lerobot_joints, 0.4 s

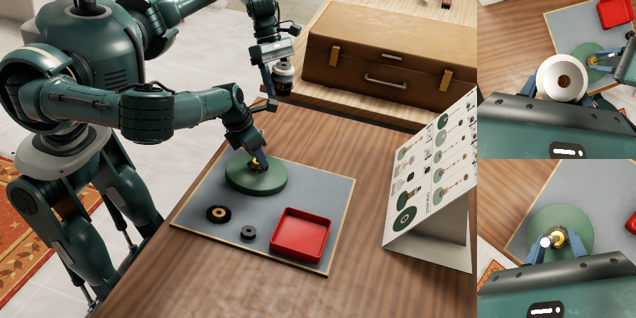R joints 105 18 -110 109 -105 50 53, 451 49 932, 34 36 -87, 72 -69 0, 42. L joints 119 66 -103 124 93 -68 -152, 445 210 1048, 43 -25 -87, -52 -85 -1, 55. Torso joints 360. Base. Camera 689 -942 1636, -23 79 -57, 94 34 8
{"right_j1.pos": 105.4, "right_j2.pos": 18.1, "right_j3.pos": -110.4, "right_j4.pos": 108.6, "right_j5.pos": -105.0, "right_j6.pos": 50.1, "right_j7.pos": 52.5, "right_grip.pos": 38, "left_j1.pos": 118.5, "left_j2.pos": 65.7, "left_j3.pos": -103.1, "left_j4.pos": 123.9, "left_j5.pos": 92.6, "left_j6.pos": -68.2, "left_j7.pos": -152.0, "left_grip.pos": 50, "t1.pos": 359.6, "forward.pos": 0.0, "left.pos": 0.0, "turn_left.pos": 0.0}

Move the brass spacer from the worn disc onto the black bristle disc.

{"right_j1.pos": 104.8, "right_j2.pos": 17.8, "right_j3.pos": -110.7, "right_j4.pos": 108.4, "right_j5.pos": -105.8, "right_j6.pos": 49.9, "right_j7.pos": 53.0, "right_grip.pos": 2, "left_j1.pos": 118.6, "left_j2.pos": 65.8, "left_j3.pos": -103.1, "left_j4.pos": 124.0, "left_j5.pos": 92.7, "left_j6.pos": -68.2, "left_j7.pos": -152.0, "left_grip.pos": 41, "t1.pos": 359.6, "forward.pos": -0.2, "left.pos": -0.2, "turn_left.pos": 0.0}
